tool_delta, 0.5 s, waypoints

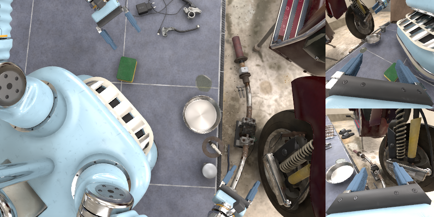R 267 896 -121, 59 43 68, 80 -21 -56, 74. L -125 909 352, 57 42 -71, -82 30 -48, 94. Camera 1101, 0 99 11, 100 0 0

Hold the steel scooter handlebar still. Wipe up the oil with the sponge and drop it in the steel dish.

R431512528513472497494 L464516523463480513500
